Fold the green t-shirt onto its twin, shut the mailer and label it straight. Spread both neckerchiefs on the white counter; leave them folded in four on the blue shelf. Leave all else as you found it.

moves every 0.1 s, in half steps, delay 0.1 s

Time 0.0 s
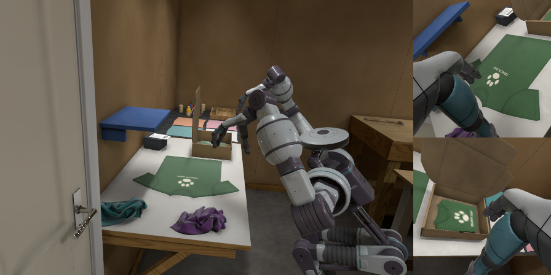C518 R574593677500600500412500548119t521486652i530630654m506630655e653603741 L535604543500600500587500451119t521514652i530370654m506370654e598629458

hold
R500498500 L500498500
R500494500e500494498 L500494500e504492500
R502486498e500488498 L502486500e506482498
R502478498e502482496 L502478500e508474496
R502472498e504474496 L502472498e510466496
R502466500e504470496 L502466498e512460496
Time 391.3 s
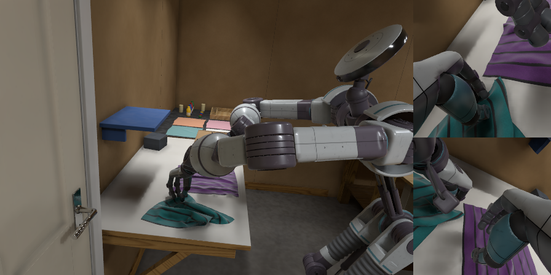C518 R516637545500600501409500541042t521527653i530589655m506590654e572583645 L482660528500600501569500428013t521461653i530429654m506426654e543557415

Lt500495500i500505500m500505500
Lt500494500i500506500m500505500
L500508500t500494500i500506500m500505500
Lt500493500i500506499m500505500
Lt500492499m500505500
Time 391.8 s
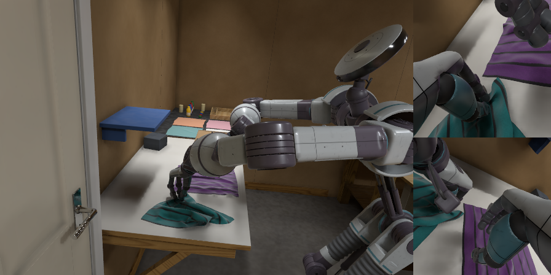C518 R516637545500600501409500541042t521527653i530589655m506590654e572583645 L482660529500600500569500428001t521457654i530436655m506434655e543556415

L498508498t501491499m500505500
Lt501491499
Lt501494499m500501500
L498508500t501484495i500508497m500504498
Lt503475490i499515494m501508496
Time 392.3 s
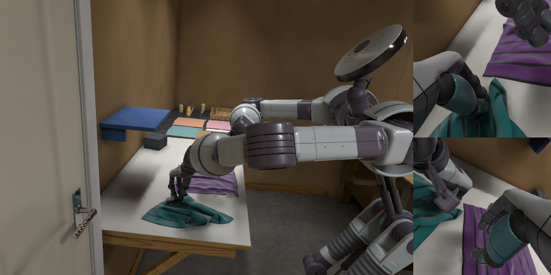C518 R516637545500600501409500541042t521527653i530589655m506590654e572583645 L482660528500600500569500428000t521452654i530439654m506438655e543556415

L500506500t504468486i498520491m501511494
hold
L500506498
Lm502509495
L500508498
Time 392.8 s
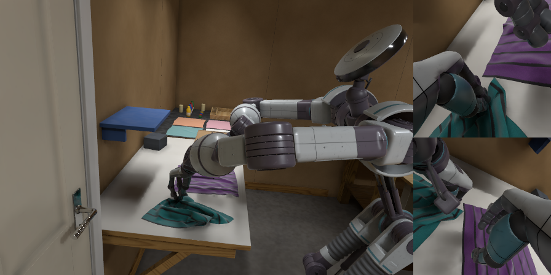C518 R516637545500600501409500541042t521527653i530589655m506590654e572583645 L482660529500600501569500428000t520449653i531440654m505440654e543557415

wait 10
L500506500
hold
hold
L500496500
L500490500
L498478498
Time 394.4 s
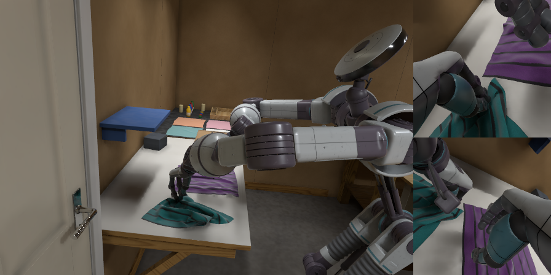C518 R516637545500600501409500541042t521527653i530589655m506590654e572583645 L482660529500600500569500428000t521450654i531440654m507440654e543557415

L498468498
L496460498498498500500
L496458498e502468502
L494460496500498500500
L492460497500496500500
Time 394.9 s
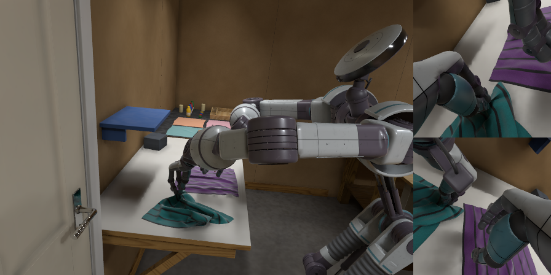C518 R516637545500600501409500541042t521527653i530589655m506590654e572583645 L481651528500600500570500428000t521450654i531440654m507440654e544551414

L490462497500494500500
L490460497500494500500
L490462495500494500500e504478498
L488464495500494500500e504474500
L490472497
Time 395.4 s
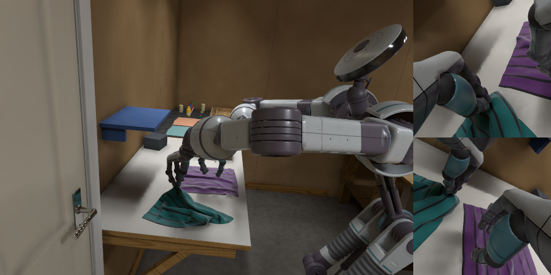C518 R516637545500600501409500541042t521527653i530589655m506590654e572583645 L479641527500600500573500431000t521450654i531440654m507440654e545546413

L492480499
L496492498
L498498498500498500500
hold
hold
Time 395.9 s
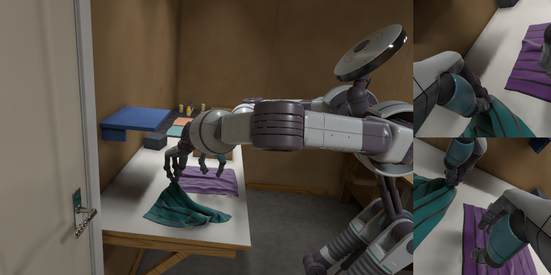C518 R516637545500600501409500541042t521527653i530589655m506590654e572583645 L477636527500600500574500433000t521450654i531440654m507440654e545543413

hold
hold
hold
hold
hold
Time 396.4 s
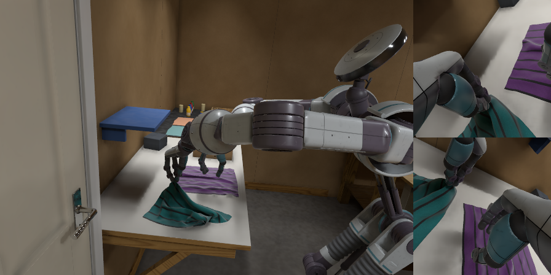C518 R516637545500600501409500541042t521527653i530589655m506590654e572583645 L477637527500600500574500433000t521450654i531440654m507440654e545543413

hold
hold
L500504498
L498508496
L496514496500498500500
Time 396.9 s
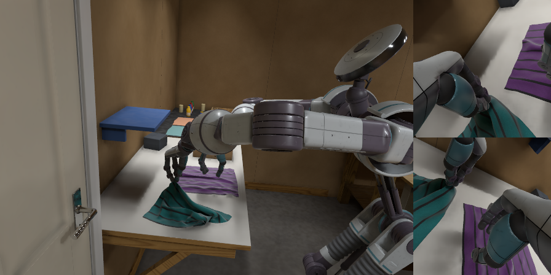C518 R516637545500600501409500541042t521527653i530589655m506590654e572583645 L477637526500600500574500433000t521450654i531440654m507440654e545543413

L494518494500496500500
L491522493
L489522491500496500500
L489524487500494500500
L489524485500494500500
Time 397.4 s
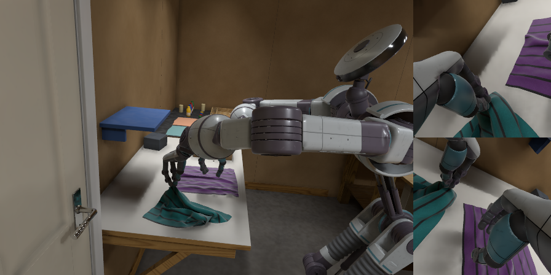C518 R516637545500600501409500541042t521527653i530589655m506590654e572583645 L475641525500600500576500435000t521450654i531440654m507440654e545547413

L487522481500494500500e500506498
L486518479500494500500
L486518477500494500500
L486518477500494500500
L486518475500494502500
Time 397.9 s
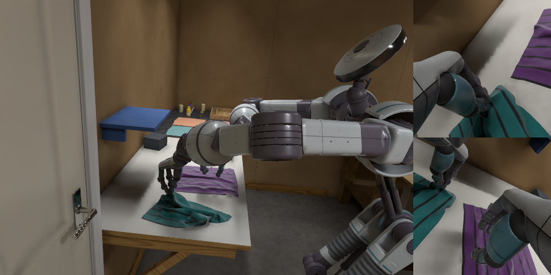C518 R516637545500600501409500541042t521527653i530589655m506590654e572583645 L472647520500600500580500440000t521450654i531440654m507440654e545549411

L486518473500494502500
L486518473500494500500
L486518473500494500500
L486518475500494500500e502504496
L486518475500494500500
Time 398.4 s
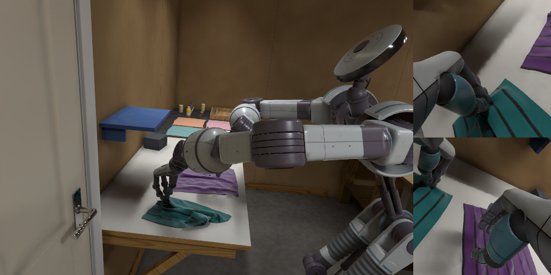C518 R516637545500600501409500541042t521527653i530589655m506590654e572583645 L468652513500600500583500444000t521450654i531440654m507440654e546553408

L486516477498494500500
L488518477498494500500
L491514483500496500500
L493512484500496500500
L495510488
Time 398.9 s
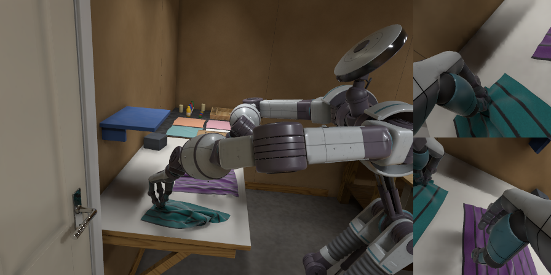C518 R516637545500600501409500541042t521527653i530589655m506590654e572583645 L465656507500600500586500448000t521450654i531440654m507440654e547555407

L495508490
hold
hold
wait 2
Lt504473489i498513494m500507496
Lt502490495i498501499m499496499
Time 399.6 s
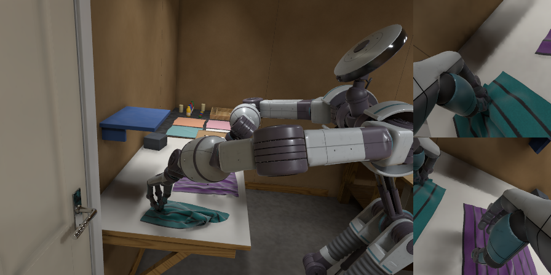C518 R516637545500600501409500541042t521527653i530589655m506590654e572583645 L464658505500600500586500449000t521450654i531440654m507440654e547556407

Lt501509499i499487500m499488499
Lt500516501i499484501m500482501
Lt501516501i500484500m500485501
Lt500509501i499490501m500491501
Li499495500
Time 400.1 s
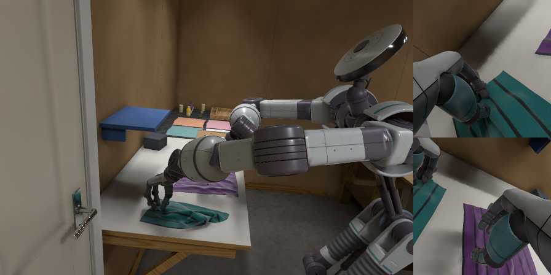C518 R516637545500600501409500541042t521527653i530589655m506590654e572583645 L464658505500600500586500449018t521462653i531425655m506423654e547556407

hold
hold
Lt500499500
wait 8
R502500498498498500500t500505500i500497500m500497500 L500496500t500503500i500497500m500497500
R504502494498494500500i500495500m500496500 L500490500t500504500i500496500m500496500
R505502492500490500500m500496500 L500484500
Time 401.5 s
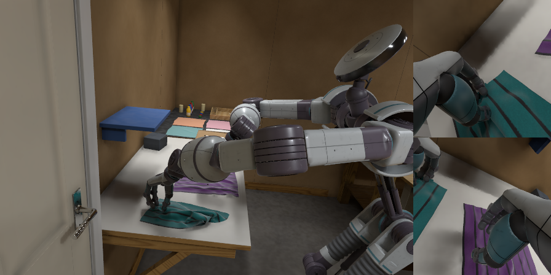C518 R516637545500600500409500540040t521528653i530588655m506589654e572583645 L464658505500600500586500449025t521465654i530419655m506419654e547556407

R505502488500488500500t500503499i500499500m499500500 L500482500
R505502486500486500500t501507499i500497500m500499500 L500478500
R507504483500484500500t500499500i499500500m500499500 L500478500
R509504479500480500500 L500476500e502480500
R510506475498478500500i500501500 L500478500
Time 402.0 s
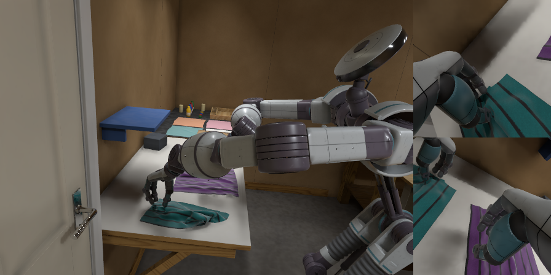C518 R518638542500600500405500530029t522535653i530583655m506585654e572583645 L464652505500600500586500449032t521468654i530416655m506416654e548553406

R510506471498472500500t500499500 L500482502500506500500
R510508469498468500500 L502492502500514500500
R510504465498464500500e502494506 L500492504502522500500
R511506461498462500500e500492504 L498494504502526500500
R513506459500460500500e498494498 L499494508500528500500
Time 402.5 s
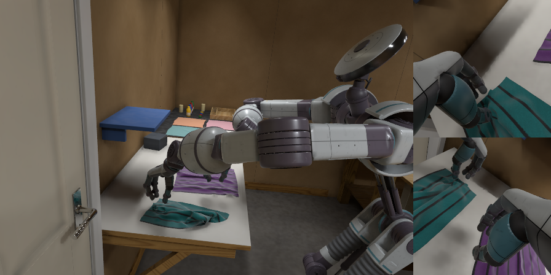C518 R520639534500600500400500504032t521532653i530584655m506585654e573583646 L464648505500600500581500442032t521468654i530416655m506416654e548551405

R513506457500460500500e498498498 L499494510500530500500
R511506455498460500500e498498496 L501496514500530498500
R511508455498462500500e496500496 L501500512500530498500
R509506457498462500500e493498492 L499496514502530500500
R509508459498460500500e496498496 L501500512502530500500
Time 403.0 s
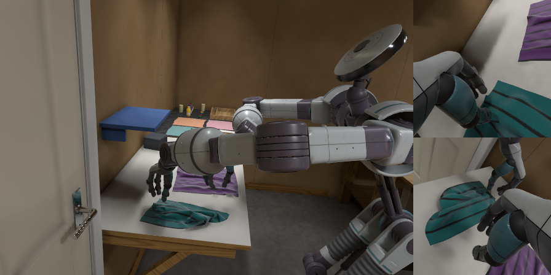C518 R523641523500600501405500468032t521532653i530584655m506585654e571582645 L464647508500600500563500422032t521468654i530416655m506416654e547554406

R505508464498460500500e496496496 L501498512500530500500
R506508466498464500500e494496494 L501500514500530500500
R504510468498468500500 L501502514500530498500
R502510470498472500500 L499502512500530498500
R502510472498476498500 L499504512502532500500
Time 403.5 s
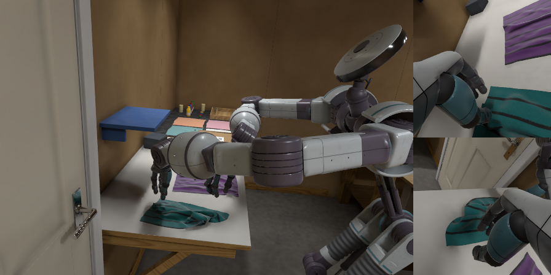C518 R525644513499600500421500439032t521532653i530584655m506585654e569581642 L464647512500600500539500408032t521468654i530416655m506416654e546563408

R504510472500476498500 L501506514502532500500
R502512474500476500500 L501506514500532500500
R502512474498476500500 L501506512498532500500e486518533
R502512478498478500500 L501508512500530500500e484516535
R501510480500478500500 L501508512500528498500
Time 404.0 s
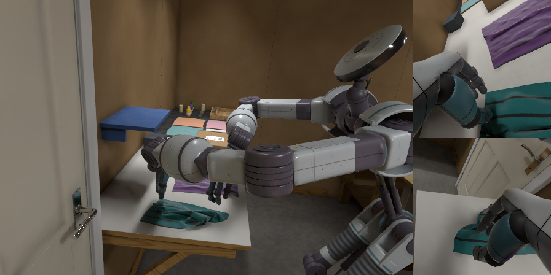C518 R526647505500600500437500423032t521532653i530584655m506585654e566582638 L464648515499600501511501401032t521468654i530416655m506416654e544571414

R501510482500480500500 L501508512500526498500
R501510484498484500500e491492489 L499506510500522500500
R501508488498486500500e493492492 L501508508498518500500
R499506490500488500500 L501506508498516500500
R500506494500490498500 L500504506500514500500
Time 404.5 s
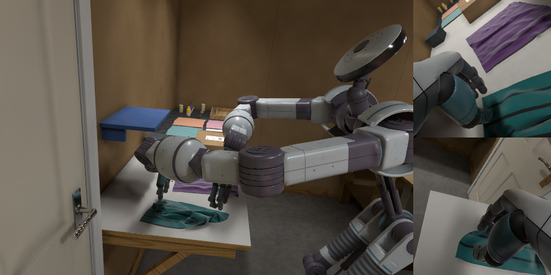C518 R526649501499600499450499413032t521532653i530584655m506585654e563580635 L464650518500600501489501401032t521468654i530416655m506416654e541575422

R500506496500492500500 L500504504500510500500
L500502502
R502502498
hold
hold
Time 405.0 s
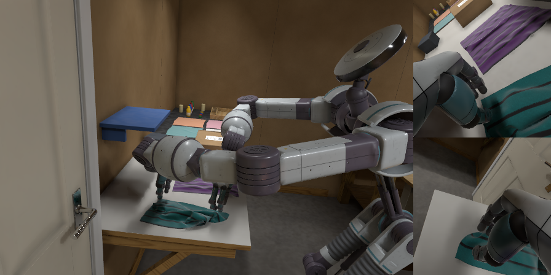C518 R526650500499600500455500411032t521532653i530584655m506585654e563580634 L464651519500600501481500402032t521468654i530416655m506416654e540577425

hold
hold
hold
R500500498
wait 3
R500506502 L500506500
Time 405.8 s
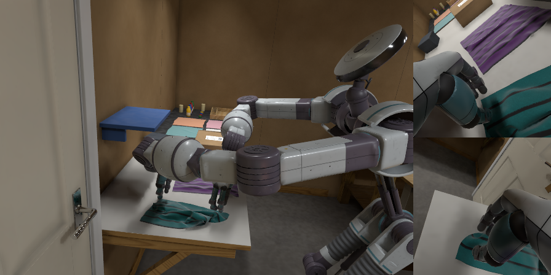C518 R526650499499600500455500411032t521532653i530584655m506585654e563580634 L464651519500600500481500402032t521468654i530416655m506416654e540576425

R502518502 L500518500
R504530504500498498500 L500528500
R504534504 L500534500500502498500
R504534504 L500534500
R506532504 L500532502
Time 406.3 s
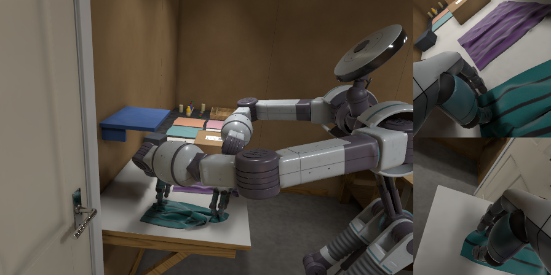C518 R527656500500600500456500410032t521532653i530584655m506585654e563583634 L464657518500600500481501402032t521468654i530416655m506416654e540580426

R504524504 L500524500
R502514502 L500514500
R500510500
R498510500 L500510500
R498508500
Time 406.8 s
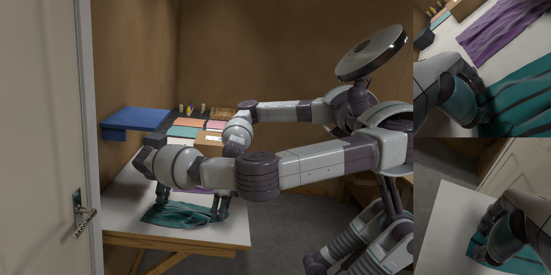C518 R528661501500600500456500410032t521532653i530584655m506585654e564587634 L464660519500600500481500402032t521468654i530416655m506416654e540582427

R498510500 Lt500500499i499500500
R498508500 L500508498
Rm500499501
Lt501500500
hold
L500506500498500500500
Ri500501500 Lt501499500i500502500m500501500
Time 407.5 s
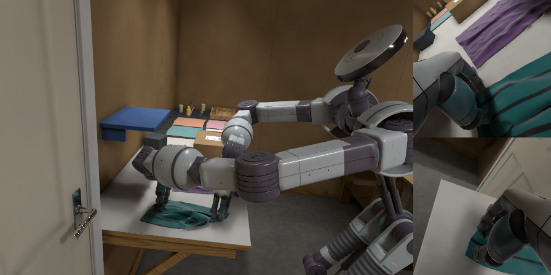C518 R528661501500600500456500410032t522531653i530584654m506584655e564587634 L465660519500600501480501402032t521469653i529416655m506416654e540583427

Lt501495499i500504499m500502499
Rt499503500i500497500m500497500 L498508498t501489498i500507498m500504499
R500506502t499505500i500496500m500495500 Lt501480495i500513497m500507498
Ri500496500m500495500 Lt502476493i500515496m500508498
Rt500505500i500495500m500495500 Lt502481494i500513496m500507498
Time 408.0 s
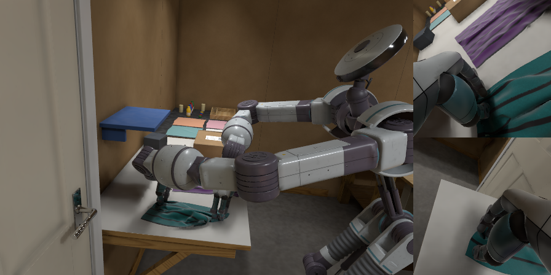C518 R528661501500600500456500410027t521533653i530581654m506580655e564587634 L465660519500600500480500402008t523453649i529427652m506422653e540583427

Rt500505500m500495500 L500504500t501488496i500509497m500506498
R498508500500500500500t500506500i500495500m500495500 L500506500m500505499
Rt500506500i500495500m500495500 Lt501488496i500511497m500505500
R500506498t500507499i500495500m500495500 Lt501487495i500512496m500504500
Rt500508499i500495500m500495500 L498508500i500513496m500504499
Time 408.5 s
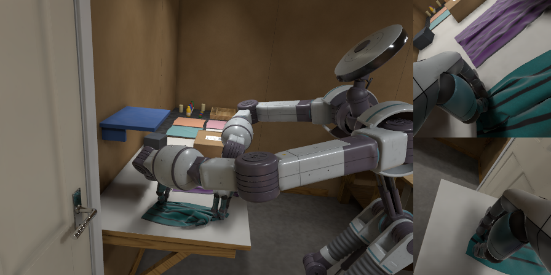C518 R528661501500600500456501410016t522537654i530574655m506572655e564586634 L465660519500600500480500402000t523447649i529430652m506430651e540583427

Rt500507499i500495500m500495500 Lt501485494i500514495m501504499
R498508500t500506500i500495500m500495500 Lm501504499
Rt500505500i500495500m500495500 Lt501484494i499514495
Rt500506500i500495500m500495500 Lm500503499
Rt500507500i500495500m500495500 Lt502484494i499514495
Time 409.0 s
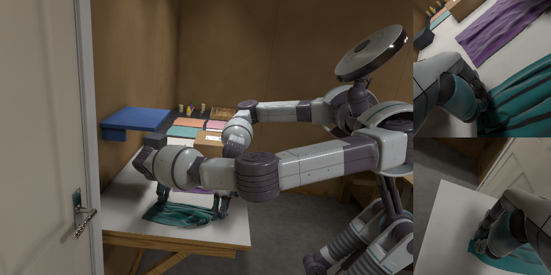C518 R528661501500600500456500410002t522544654i530566655m506565655e564587634 L465660519500600500480500402000t522447649i530432653m507434651e540583427

R498508500t500508499i500495499 Lt502483494i500515495m500503500
Rt500506499m500499499
R500508500t501516495i499491497m500494497 Lt503483493i500515494m500504499
Rt502526491i499485494m501491496 L500510498t503484493i499515493m500504498
Rt504535485i499479490m501488494 L500508498i499515494m500504499
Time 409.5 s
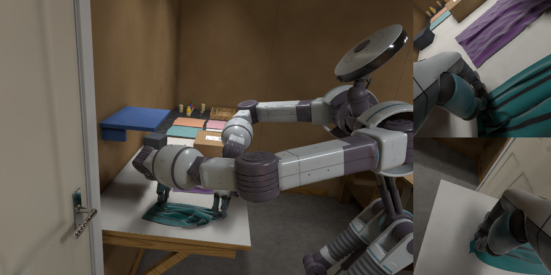C518 R528661501500600500456500410000t521545655i530563655m506563655e564587634 L465660519500600500480500402000t521443649i531434653m506436651e540583427

hold
R500506500i499483492
Rt505531487 Lt504484493i498516493
Lm500504498
R500508500
Lt504483493
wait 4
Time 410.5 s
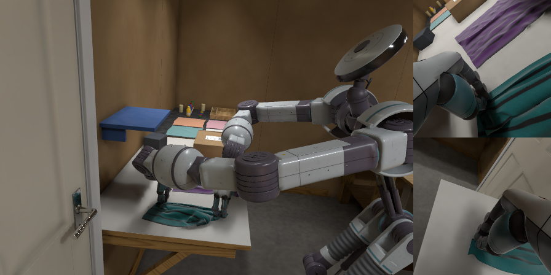C518 R528661501500600500456500410000t520549653i530560654m505561654e564587634 L465660519500600500480500402000t520443649i531434653m506437652e540583427

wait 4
R500508500
hold
hold
R500502500 L500502498
R500494500500496500500 L500496496
R500486500500494500500 L500486494500498500500
R500478500500494500500 L500478494
R502470500502494500500 L502472494500498500500
R504466498502492498500 L503468492500496500500
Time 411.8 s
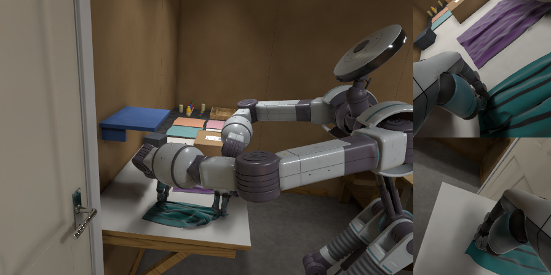C518 R528657501500600500459500409000t520550653i530560654m505561654e564585635 L465657518500600500481500402000t520443649i531434654m506437652e541581425

R504462498500490498500 L503466488
R502476498 L501478490500498500500
hold
L500500500
Li498516493
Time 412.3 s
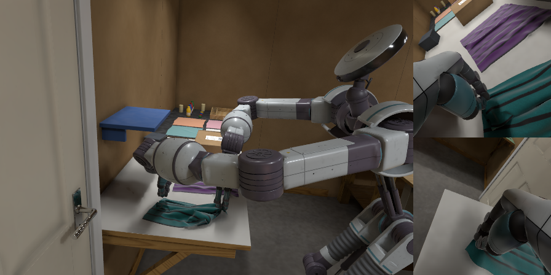C518 R529651500501600500464500407000t520550653i530560654m505561654e563581635 L465651516500600500483500401000t520443649i531434654m506437652e541578422

R500500500 L500500500t503491496i499511496m500501500
Lt502498499i499506498m500499501
Lt501505501i500502500m500497502
Lt500509502i500499501m499496502
hold
Lt500509502i501494501m500494501
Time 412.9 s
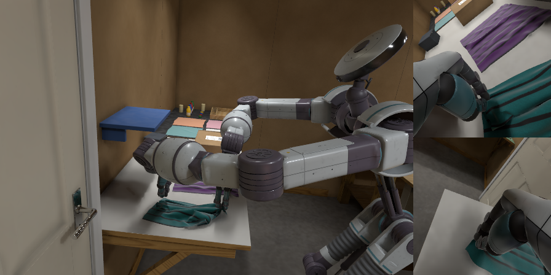C518 R529651500501600500464500407000t520550653i530560654m505561654e563581635 L465651516500600500483500401000t520448650i531433655m505434654e541578422

Lt500515502i500485501m500485501
Lt500521501i499479501m501484500
Lt500518501i499482500m500485500
Li499490499m500489500
Lt501504500
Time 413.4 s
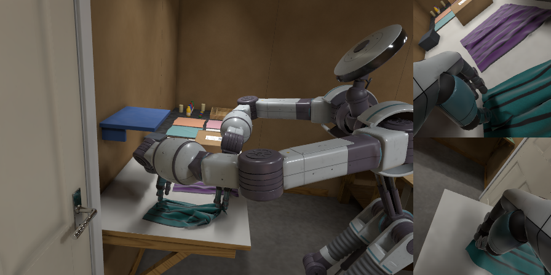C518 R529651500501600500464500407000t520550653i530560654m505561654e563581635 L465651516500600500483500401036t520471653i530413656m505416654e541578422

hold
Lt501500501i500501500m501499500
Lt500500501i500501500
Lt500499500
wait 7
L504508504500502500500t500498500i500504500m500503500
L507516508500506500500i500503500m500501500
